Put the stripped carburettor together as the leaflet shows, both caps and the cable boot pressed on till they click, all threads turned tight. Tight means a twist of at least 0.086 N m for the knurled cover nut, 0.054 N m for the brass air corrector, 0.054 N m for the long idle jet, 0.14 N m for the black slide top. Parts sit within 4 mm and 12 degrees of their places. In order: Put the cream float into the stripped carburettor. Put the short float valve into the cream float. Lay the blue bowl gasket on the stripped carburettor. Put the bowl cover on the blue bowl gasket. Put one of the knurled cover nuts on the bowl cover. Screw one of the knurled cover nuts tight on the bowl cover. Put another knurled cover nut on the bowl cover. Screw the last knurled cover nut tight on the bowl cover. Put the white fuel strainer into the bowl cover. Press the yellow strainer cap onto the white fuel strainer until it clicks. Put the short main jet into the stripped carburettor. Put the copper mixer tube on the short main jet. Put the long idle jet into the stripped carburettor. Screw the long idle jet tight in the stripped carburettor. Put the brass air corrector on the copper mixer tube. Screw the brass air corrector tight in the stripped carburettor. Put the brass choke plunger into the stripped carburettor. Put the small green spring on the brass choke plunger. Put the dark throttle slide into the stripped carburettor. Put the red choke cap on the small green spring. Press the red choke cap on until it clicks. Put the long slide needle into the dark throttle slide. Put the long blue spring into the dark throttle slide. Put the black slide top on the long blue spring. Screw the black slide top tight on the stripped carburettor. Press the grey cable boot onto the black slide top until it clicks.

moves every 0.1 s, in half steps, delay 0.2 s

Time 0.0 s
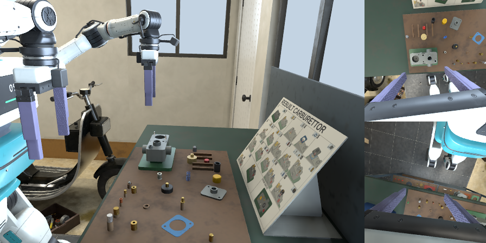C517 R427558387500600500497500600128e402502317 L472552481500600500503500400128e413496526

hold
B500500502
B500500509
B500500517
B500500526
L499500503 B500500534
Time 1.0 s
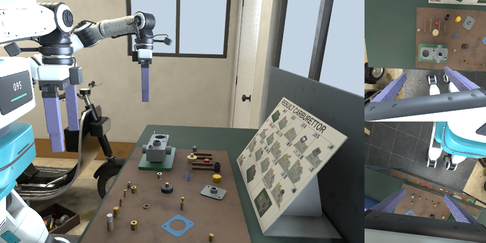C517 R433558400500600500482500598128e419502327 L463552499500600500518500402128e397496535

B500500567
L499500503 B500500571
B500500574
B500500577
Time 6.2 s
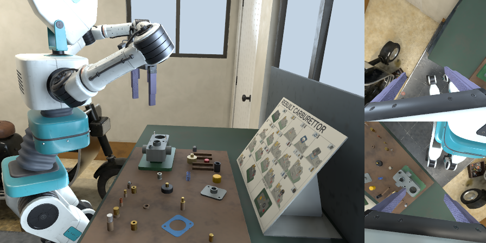C517 R462558496500600500447500585128e476503423 L454552599500600500553500415128e380496608

B500500435
B500500440
B500500447
R501500502 B500500455
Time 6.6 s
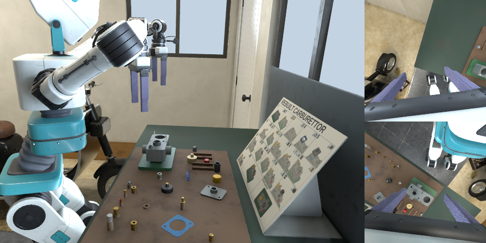C517 R461558476500600500465500594128e460503402 L474552579500600500535500406128e404496603

L499500503 B500500463
B500500472
B500500482
R501500502 L499500503 B500500492
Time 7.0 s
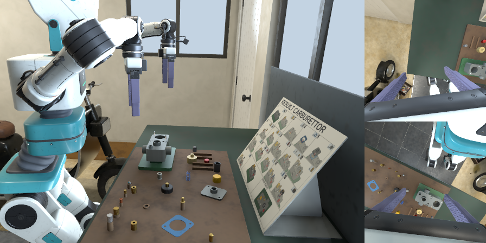C517 R458558466500600500477500597128e448502392 L483552566500600500523500403128e417496598

hold
hold
hold
hold
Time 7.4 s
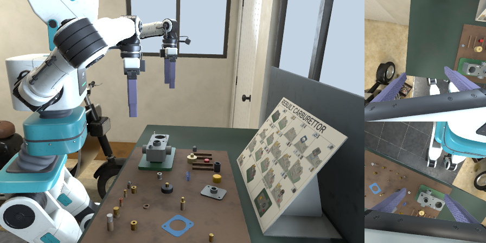C517 R458558465500600500478500598128e447502392 L484552565500600500522500402128e418496598

R521512505500500500460 L481494516
R543524511500500500460 L460490535
R560534517500500500460 L444484550
R574540520 L432482557
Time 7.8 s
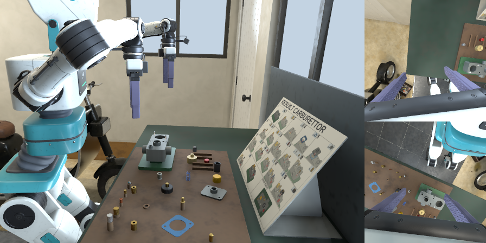C517 R463560466500600500478500598128e449504393 L480551569500600500522500402128e414496602

R581546520500502500460e529514530 L427480561
R581548520499502498460e528514532 L426480563
R582550522501500497460e528518534 L424480564
R580552523501500497460 L424478564
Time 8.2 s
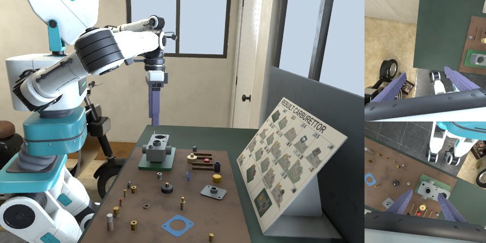C517 R480570470499600499479500598065e456508400 L464547582501600500522500402128e398498614

R579552521 L426478563e431518533
R578554519 L424480564e434520530
R574558518 L423480562e437526527
R569562518501502497500 L425480561e434520519
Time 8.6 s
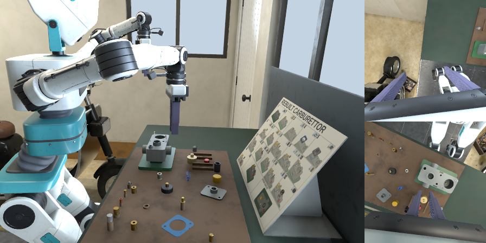C517 R498582475499600499479500598025e463513409 L448542596501600500522499402128e383503623

R555564515 L427480561e425500506
R539560511 L432480557e422484494
R519542505 L450484543e443486492
R507524502 L476492522e474490495
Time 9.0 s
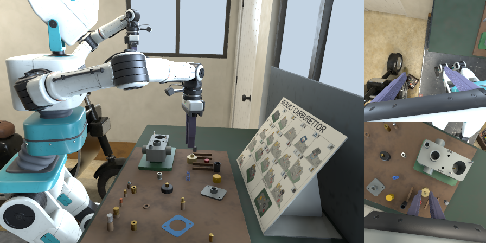C517 R510596478499600500479500598025e468520417 L432538609501600500522499402128e366505625

R503510501
hold
hold
hold
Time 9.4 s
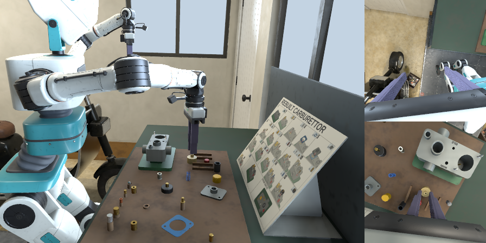C517 R510599478500600500479500598025e468521417 L429537612500600500522500402128e363504624

R500500500
R500502500
R498516501
R499528503
R501520502
R500506500
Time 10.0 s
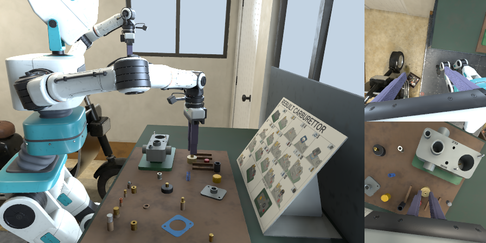C517 R510602478500600500480500598025e468523417 L429537612500600500522500402128e363504624

hold
R500500500
R500500500500500500495
hold
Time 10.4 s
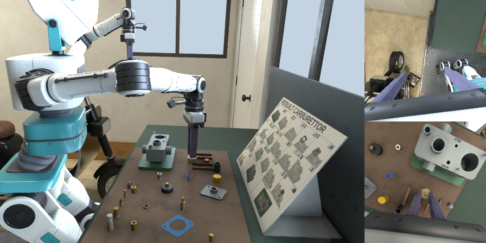C517 R510603478500600500479500598025e469523417 L429537612500600500522500402128e363503624

hold
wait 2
R500500500500500500495
hold
R500500500500500500495
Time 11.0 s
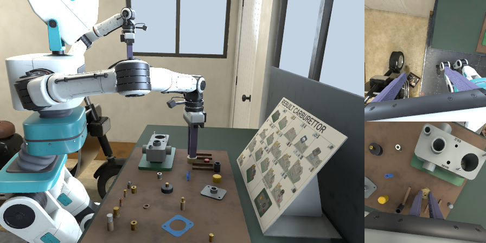C517 R510603478500600500479500598015e469523417 L429537612500600500522500402128e363503624

hold
R500500500500500500497
hold
R500500500500500500497
R500500500500500500497
R500500500500500500497
R500500500500500500497
R500500500500500500497
R500500500500500500497
R500496500500500500497
R500478500500500500497
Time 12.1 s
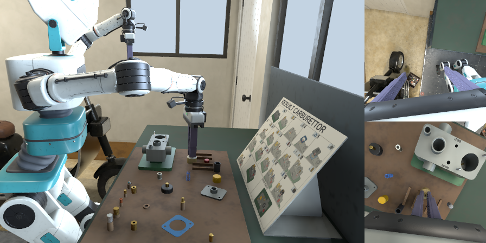C517 R510603478500600500479500598012e469523417 L429537612500600500522500402128e363503624

R499458503500502500497
R484438508500508500500
R466426518500514500497
R447426525500518500497
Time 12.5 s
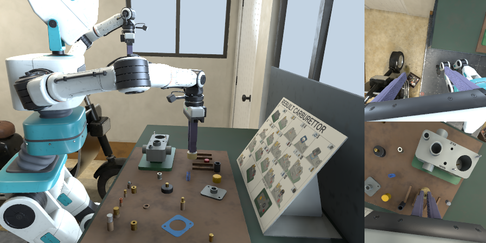C517 R509595479500600500482500598012e468520417 L429537612500600500522500402128e363503624

R433432532498520501497
R424442536498522501497e487456510
R419456540501522502497e487460511
R417482541501520502500e492474514
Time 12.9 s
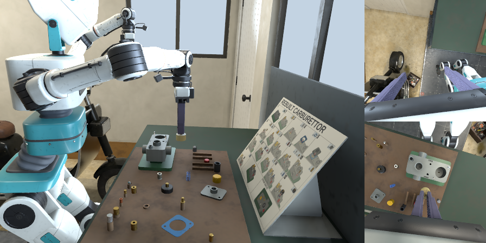C517 R495579486501600500498500600012e465510417 L429537612500600500522500402128e363504624

R423506539501518502500e498484516 L500500500
R450526526501514502500
R478534511501510502500
R494526502501506502497
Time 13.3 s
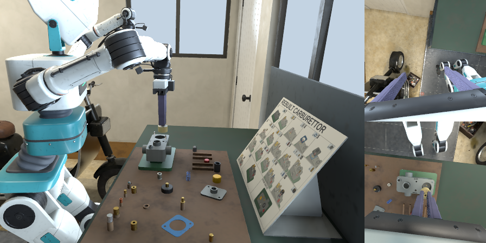C517 R479579494501600500511500599012e464506420 L429537612500600500522500402128e363504624

R500508500500502500497
R500500500500500500497
R500500500502500499497
R500500500503500501497
